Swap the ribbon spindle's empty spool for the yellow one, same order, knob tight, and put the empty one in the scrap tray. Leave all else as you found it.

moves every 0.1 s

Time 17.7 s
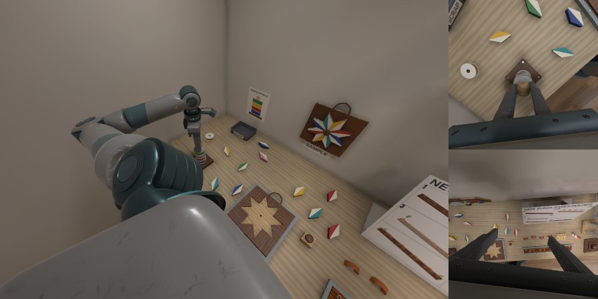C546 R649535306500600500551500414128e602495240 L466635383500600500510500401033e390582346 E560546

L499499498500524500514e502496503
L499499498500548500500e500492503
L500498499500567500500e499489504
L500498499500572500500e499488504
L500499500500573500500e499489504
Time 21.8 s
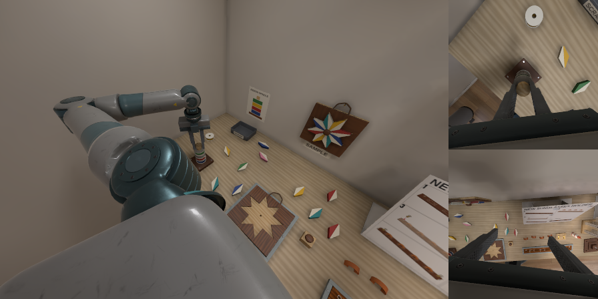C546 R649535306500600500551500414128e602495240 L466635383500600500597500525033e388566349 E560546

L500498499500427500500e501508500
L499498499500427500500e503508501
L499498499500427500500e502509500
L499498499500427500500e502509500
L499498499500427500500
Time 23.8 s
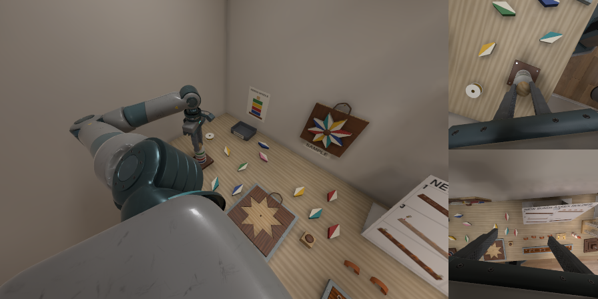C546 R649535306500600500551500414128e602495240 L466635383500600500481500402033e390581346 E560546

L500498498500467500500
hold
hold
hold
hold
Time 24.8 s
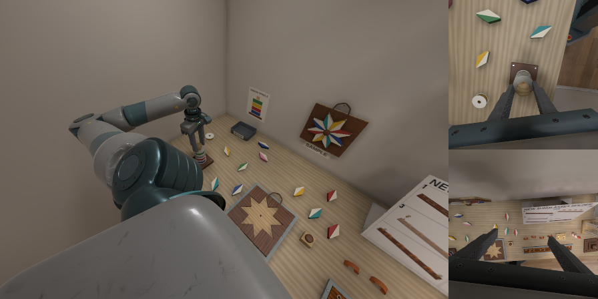C546 R649535306500600500551500414128e602495240 L466635383500600500440500420047e390579347 E560546

L499499499500572500500e499490503
L500499499500573500500
L500499498500573500500e499490503
L500498498500573500500
L500498499500573499500e499493501
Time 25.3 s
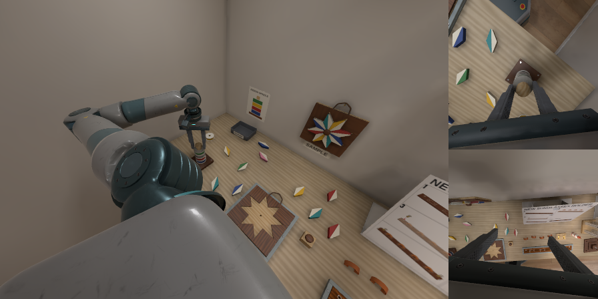C546 R649535306500600500551500414128e602495241 L466635383500600500400500503047e389574347 E560546

L500499499500573499500e500491502
L500499499500573500500e500494502
L499499498500573500500
L500499499500573500500e500492503
L500499499500573500500
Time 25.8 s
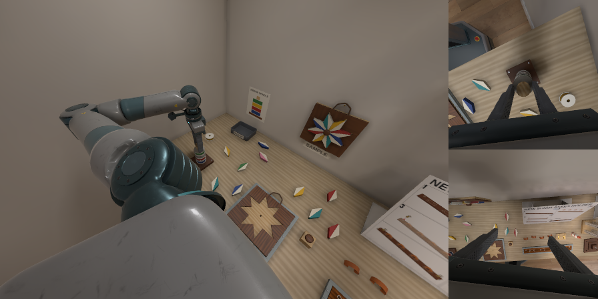C546 R649535306500600500551500414128e602495240 L466635383500600500464500593047e389571348 E560546

L499499499500572500500e500494502
L499498499500572500500
L500499498500573500500e499495501
L500499499500573500500
L500499498500573500500e500494502
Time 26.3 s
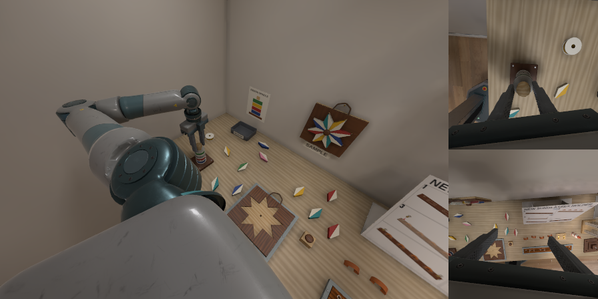C546 R649535306500600500551500414128e602495240 L466635383500600500564500577047e388568348 E560546

L500498499500573500500e501493503
L500498499500573500500e500494502
L499499499500573500500e501495502
L499499499500573500500
L499499498500573500500e501495502
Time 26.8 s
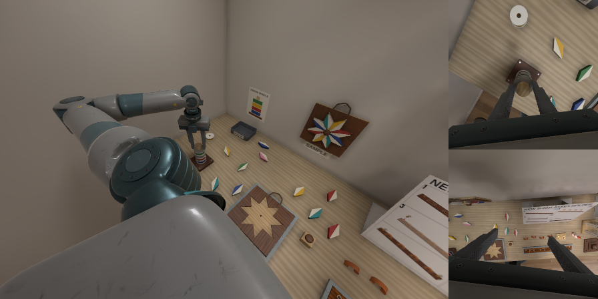C546 R649535306500600500551500414128e602495240 L466635383500600500598500480047e388565348 E560546

L500498498500573500500
L500499498500572500500e502495503
L500499499500556500500
L500499499500532500500
hold
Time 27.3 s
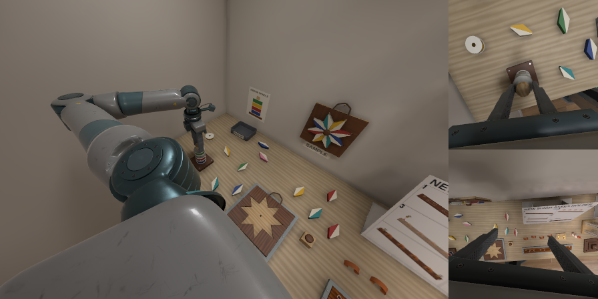C546 R649535306500600500551500414128e602495240 L466635383500600500554500416047e388563349 E560546

L499498499501503500500
hold
L499499499
hold
L500499498500493500460
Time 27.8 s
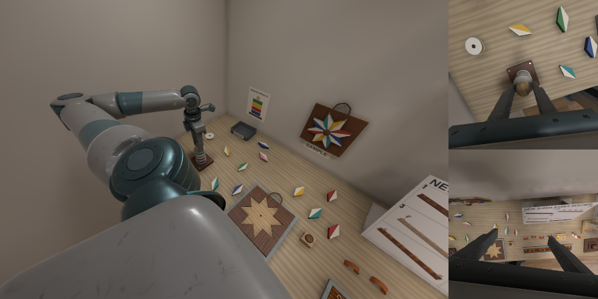C546 R649535306500600500551500414128e602495240 L466635383500600500553500415047e388563349 E560546

L500499499500472500460e502504502
L500499499500449500460
L500499499500434500490e503507502
L500499499500429500490
L500499499500427500490e502508501
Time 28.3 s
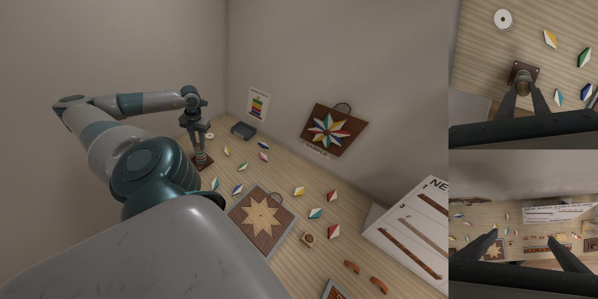C546 R649535306500600500551500414128e602495240 L466635383500600500597500476033e388564349 E560546

L500499499500427500500
L500499499500427500500e502508501
L500499499500427500500e502507501
L500499499500427500500
L499499499500427500500e501507500
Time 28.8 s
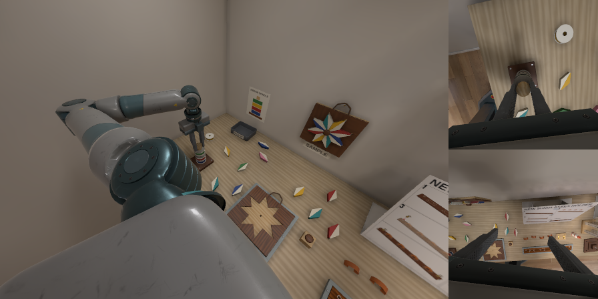C546 R649536306500600500551500414128e602495240 L466635383500600500568500574033e389567348 E560546

L499499499500427500500e501508500
L499499499500427500500
L499499499500427500500e502509500
L500499499500427500500
L500499499500427500500e502510500
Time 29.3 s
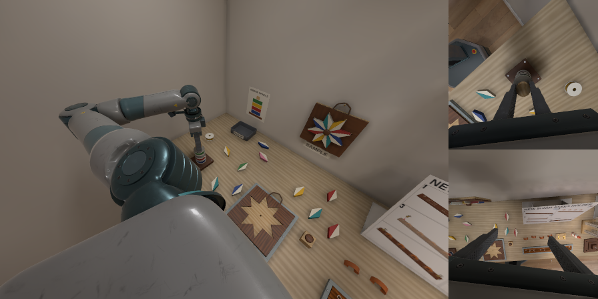C546 R649535306500600500551500414128e602495240 L466635383500600500468500595033e389570348 E560546

L500499498500427500500
L499499498500427500500e503510500
L499499498500427500500
L499499498500427500500e503510500
L499499498500428500500e504508501
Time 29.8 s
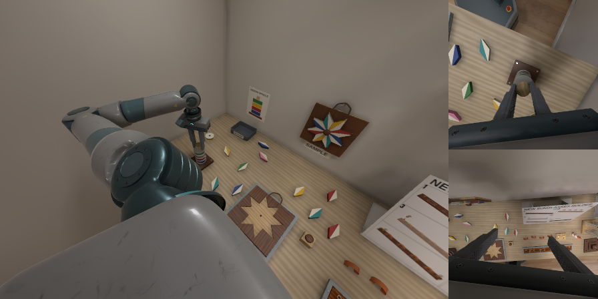C546 R649535306500600500551500414128e602495240 L466635383500600500402500518033e389573347 E560546

L500499498500428500500e503511500
L500499498500427500500
L500499498500427500500e504509501
L500498498500427500500e504509501
L500498498500427500500e505511501
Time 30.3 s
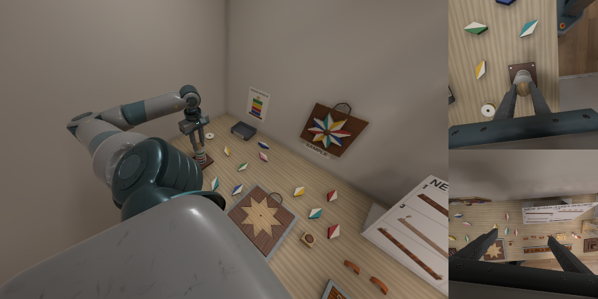C546 R649535306500600500551500414128e602495240 L466635383500600500437500423033e390578346 E560546

L500499498500427500500e503510500
L500499498500430500500e504509501
L500499498500449500500
L500499498500471500500
hold
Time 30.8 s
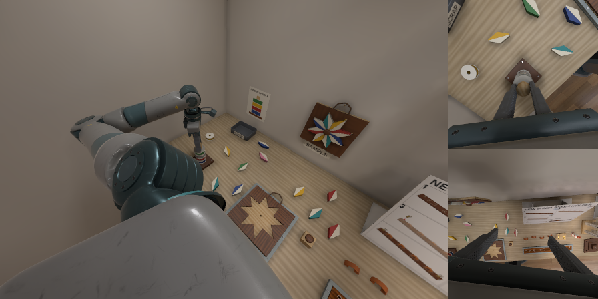C546 R649535306500600500551500414128e602495240 L466635383500600500508500400033e391581346 E560546

hold
hold
hold
L500499498500525500515e501497502
L500499498500548500500e499493502
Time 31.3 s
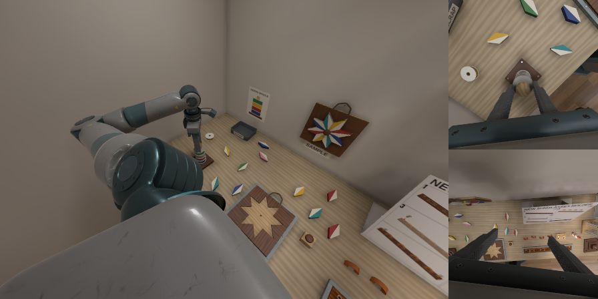C546 R649535306500600500551500414128e602495240 L466635382500600500497500400048e390581346 E560546

L500498499500567500500e500490504
L500498500500571500500e501489505
L500499500500573500500
L499499499500573500500e499489503
L499499498500573500500e498490502
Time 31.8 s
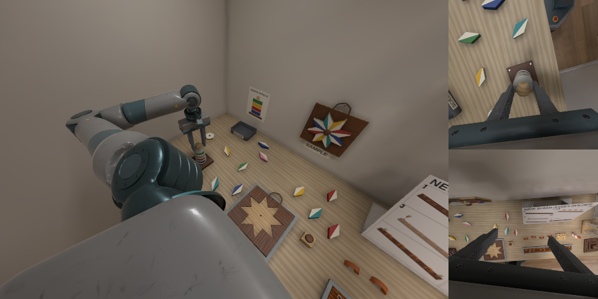C546 R649535306500600500551500414128e602495240 L466635383500600500412500452048e390576347 E560546

L500498498500573500500e499493502
L500498499500573500500
L500499499500573500500e500492503
L499499499500573500500
L499499499500573499500e500495501
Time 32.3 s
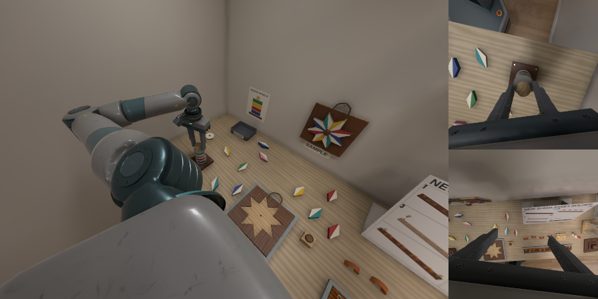C546 R649535306500600500551500414128e602495240 L466635383499600500416500554048e389573348 E560546

L499499499500573499500
L500499499500572499500e501494502
L500499498500572500500
L500499498500573500500e501493503
L500499498500573500500
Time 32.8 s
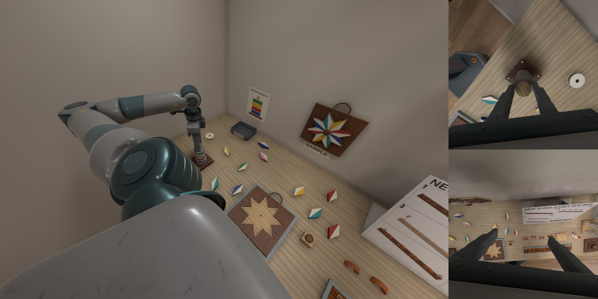C546 R649535306500600500551500414128e602495240 L466635383500600500496500600048e389569348 E560546

L500499499500573500500e500495502
L500498499500573500500
L499498499500573500500e501496502
L499498499500573500500
L500499499500573500500e500494502
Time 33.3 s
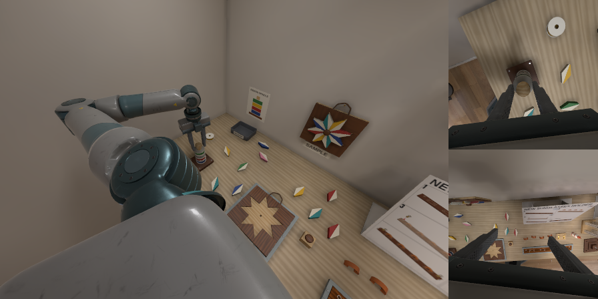C546 R649535306500600500551500414128e602495240 L466635383500600500590500543048e388567348 E560546

L500499499500573500500e501493503
L500499499500573500500e502496503
L499499498500572500500
L499499498500572500500e501494502
L500499498500572500500
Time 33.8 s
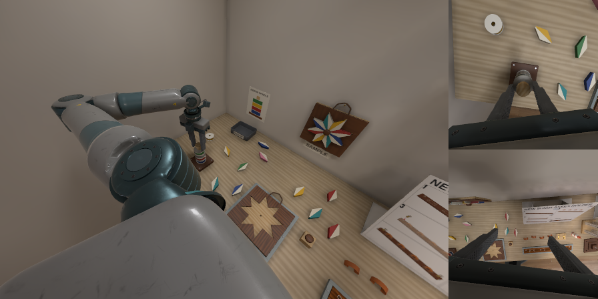C546 R649535306500600500551500414128e602495240 L466635383500600500581500442048e388564349 E560546

L500499499500556500500e502496503
L500499499500533500500
hold
hold
hold
hold
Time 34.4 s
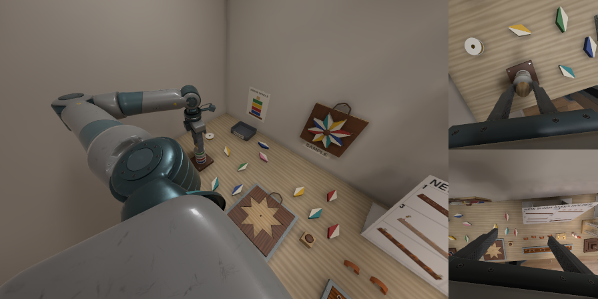C546 R649535306500600500551500414128e602495240 L466635383500600500552500415048e388563349 E560546

L499498499500476500460
L499498499501453500460e502504501
L499499499501434500464
L500499498500429500500e502508501
L500499498500427500500
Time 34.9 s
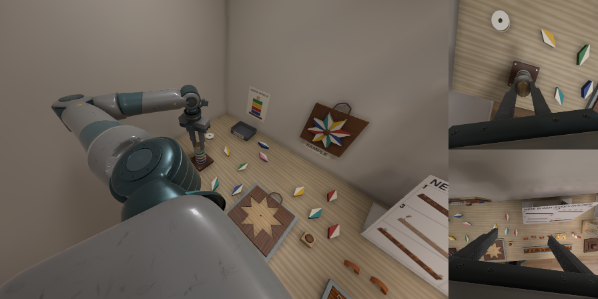C546 R649535306500600500551500414128e602495240 L466635383500600500596500472033e388564349 E560546

L500499498500427500500e502508501
L500499498500427500500
L500499498500427500500e501508500
L500499498500427500500e503509501
L500499498500427500500
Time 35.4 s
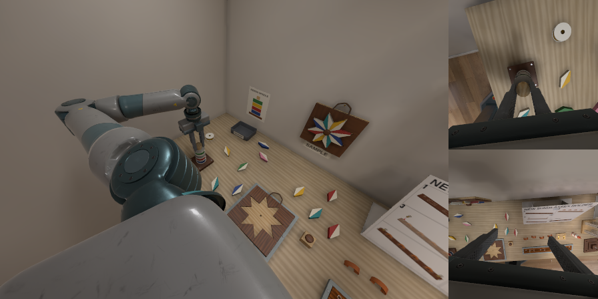C546 R649535306500600500551500414128e602495240 L466635383500600500571500571033e388567348 E560546

L500499498500427500500e502507501
L500499498500427500500e502507501
L500499498500427500500
L500499498500427500500e501507500
L500499499500428500500e503508501
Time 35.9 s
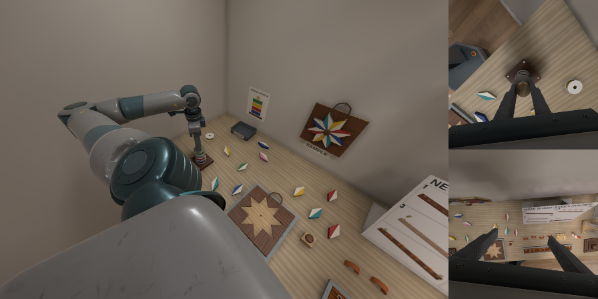C546 R649535306500600500551500414128e602495240 L466635383500600500472500596033e389570348 E560546

L500499499500427500500
L500499499500427500500e503509501
L500499499500427500500
L500499499500427500500e502510500
L500499499500427500500e503508501
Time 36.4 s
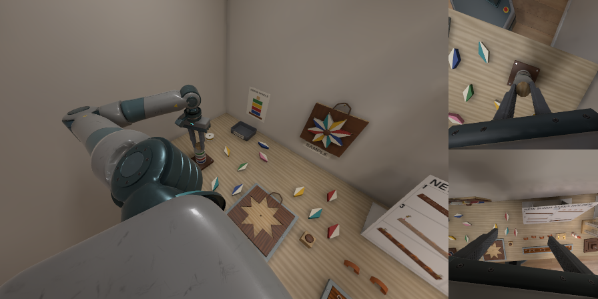C546 R649535306500600500551500414128e602495240 L466635383500600500403500522033e389573348 E560546

L500499499500427500500e504510501
L500499499500427500500e502509500
L500499499500427500500e502509500
L500498499500427500500e502509500
L500498499500427500500e503510500
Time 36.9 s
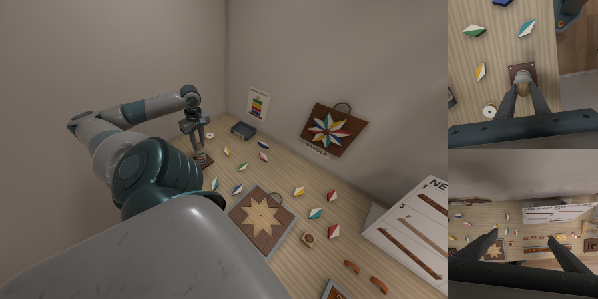C546 R649535306500600500551500414128e602495241 L466635383500600500433500425033e390577347 E560546

L500498499501427500500e503510500
L500499499501428500500e504510500
L500499499500444500500
L500499499500467500500
hold
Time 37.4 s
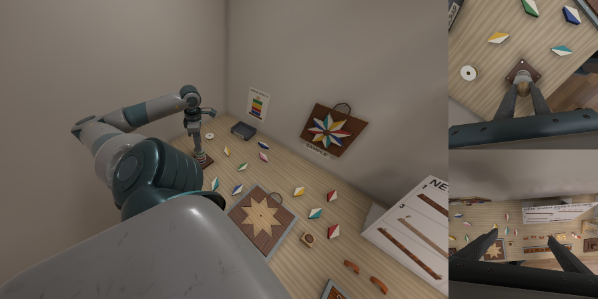C546 R649535306500600500551500414128e602495240 L467635383500600500508500400033e391581347 E560546

hold
hold
hold
L499499499500524500514e500497502
L499499499500548500500e499494502
L499499498500566500500e500491503
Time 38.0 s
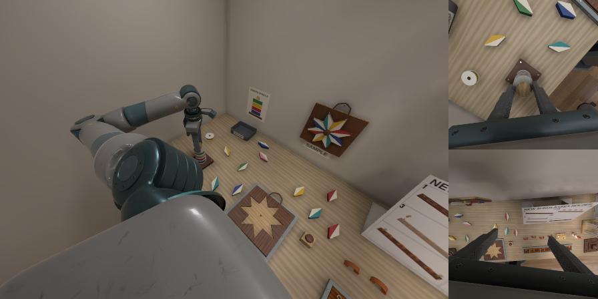C546 R649535306500600500551500414128e602495241 L466635383500600500487500401047e390580347 E560546

L500498498500571500500e499490503
L500498498500572500500
L500498499500573500500e498489503
L500499499500573500500e499490503
L500499499500573499500e499494501
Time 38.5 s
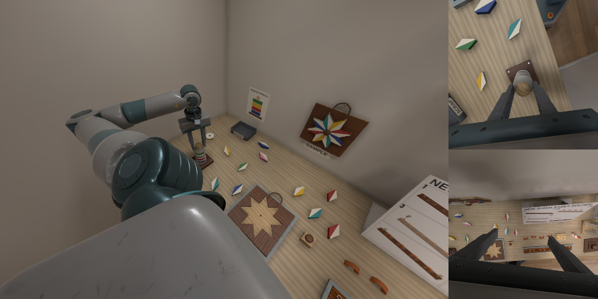C546 R649535306500600500551500414128e602495240 L466635383499600500408499462047e390576348 E560546

L500499499500573500500
L499499498500573500500e499491502
L500499498500573500500
L499499498500572499500e499494500
L499498499500572500500e499494501
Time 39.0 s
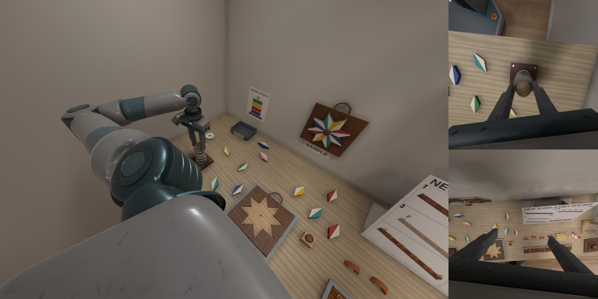C546 R649535306500600500551500414128e602495240 L466635383499600500422500563047e389572348 E560546

L499498499500572500500
L500499499500573500500e502492504
L500499499500573500500
L500499499500573500500e500494502
L500499499500573500500e500494502
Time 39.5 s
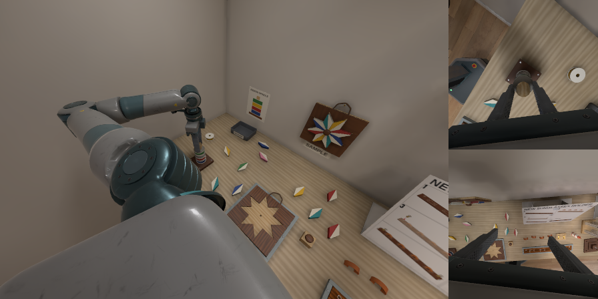C546 R649535306500600500551500414128e602495240 L466635383500600500517500599047e389568348 E560546

L500499499500573500500
L499499498499573500500e501492503
L499499498499572500500e502495503
L500499498500572500500
L500498499500573500500e500494502
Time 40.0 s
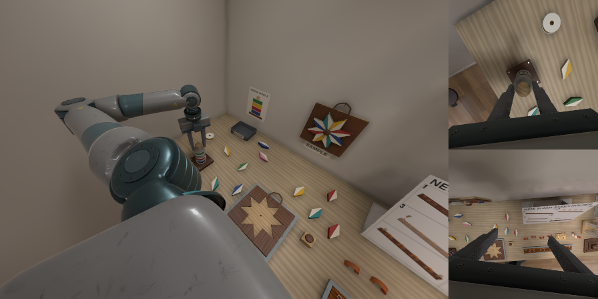C546 R649535306500600500551500414128e602495240 L466635383500600500594500534047e388566348 E560546

L500498499500573500500
L499498499500573500500e501495502
L500499499500573500500
L500499499500572500500e500495502
L500499498500556500500
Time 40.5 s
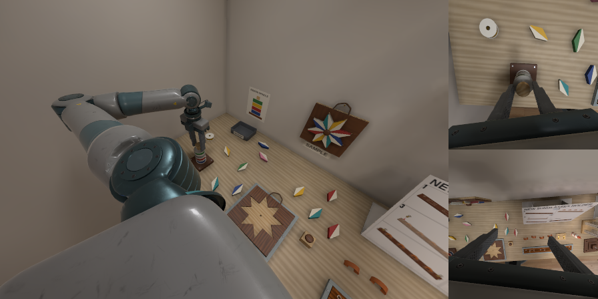C546 R649535306500600500551500414128e602495240 L466635383500600500575500434047e388563349 E560546

L499499499500532500500
hold
L499499499501503500500
hold
hold
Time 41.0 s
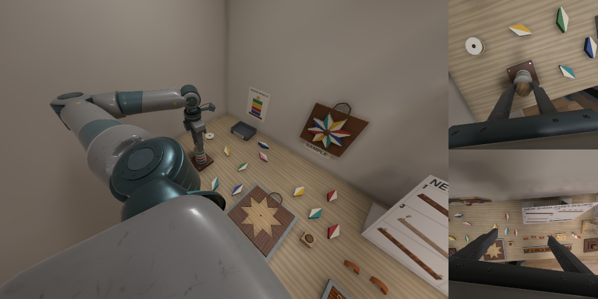C546 R649535306500600500551500414128e602495240 L466635383500600500553500415047e388562349 E560546

L500499498500476500460e501504501
L500499498500453500460
L500499498500434500467e502508501
L500499499500429500500
L500499499500427500500e503508502
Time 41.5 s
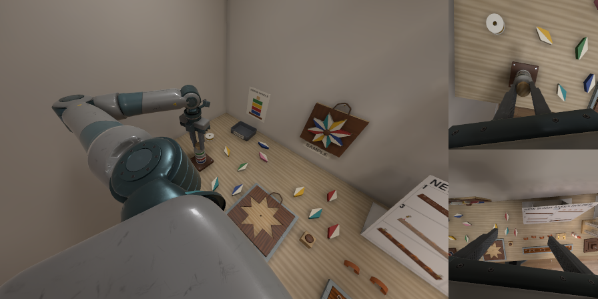C546 R649535306500600500551500414128e602495240 L466635383500600500593500462033e388564349 E560546

L500499499500427500500
L500499499500427500500e500507500
L500499499500427500500e502507501
L500499499500427500500
L500499499500427500500e501508500
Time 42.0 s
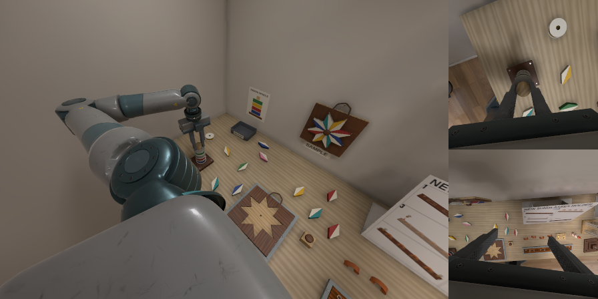C546 R649535306500600500551500414128e602495240 L466635383500600500578500563033e389567349 E560546

L500499499500427500500
L500499499501427500500e502510500
L500499499501427500500
L500499499501428500500e501508500
L500499499500428500500e502506501
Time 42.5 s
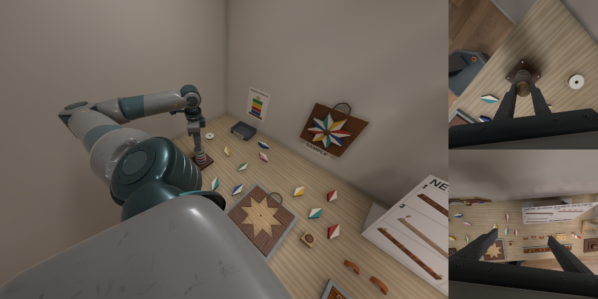C546 R649535306500600500551500414128e602495240 L466635383500600500482500598033e389570348 E560546

L500499499501427500500e502509500
L500499498501427500500
L500499498501427500500e502508500
L500499498500427500500e502508500
L500499498500427500500e502509500
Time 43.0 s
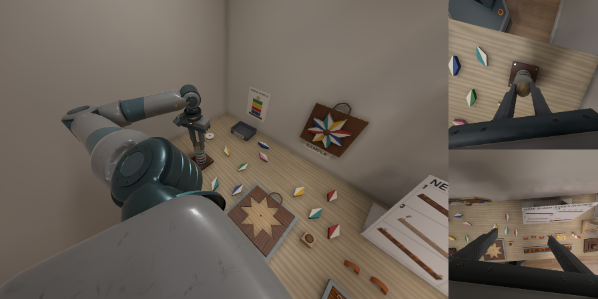C546 R649535306500600500551500414128e602495240 L467635383500600500405500533033e389573347 E560546

L500499498500427500500e504509501
L500499498500427500500e504509501
L500499498500427500500e504509501
L500498498500427500500e504509501
L500497498500428500500e504509501
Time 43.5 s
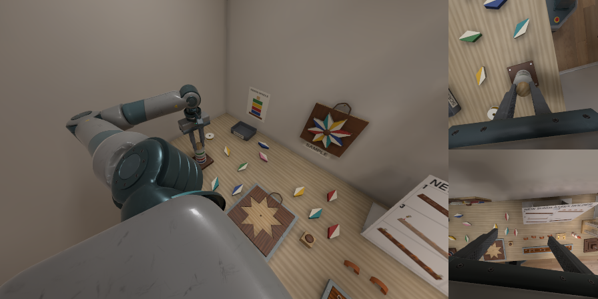C546 R649535306500600500551500414128e602495240 L466635383500600500426500433033e390577347 E560546

L500496498500428500500e504509501
L499496499500428500500e504508501
L500497499500444500500e503507501
L499498499500467500500
hold
